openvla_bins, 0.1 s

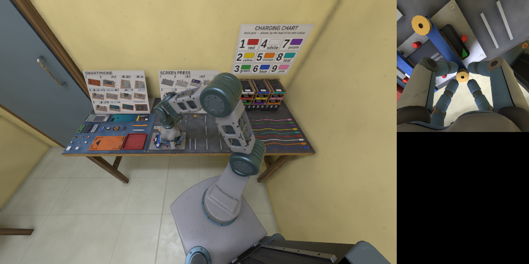R -144 64 775, 0 62 78, 20 77 -61, 33, tips 0 -26 157, 26 0 157, 0 26 158, -26 0 158. Base. Head -27 52. Camera 716, 0 -62 -79

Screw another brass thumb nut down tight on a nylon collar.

128 128 128 128 101 96 53 128 128 128 128 128 128 128 128 128 128 128 128 128 128 128 128 128
